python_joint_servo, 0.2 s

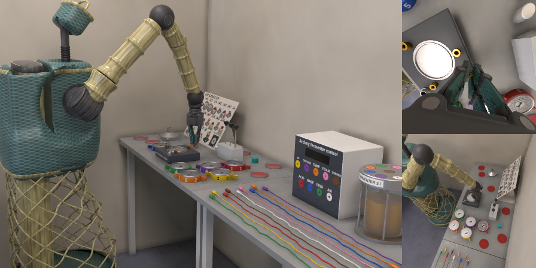R joints 140 2 14 113 -21 -30 -20, 679 -113 103, 1 1 -100, 74 -68 0, 9. Torso joints 570. Base. Camera -618 -2487 780, 48 85 -23, 87 -49 2
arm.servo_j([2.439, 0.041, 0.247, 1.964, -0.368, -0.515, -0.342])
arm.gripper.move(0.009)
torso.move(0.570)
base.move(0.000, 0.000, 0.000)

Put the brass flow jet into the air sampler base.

arm.servo_j([2.458, 0.063, 0.270, 2.010, -0.435, -0.512, -0.438])
arm.gripper.move(0.000)
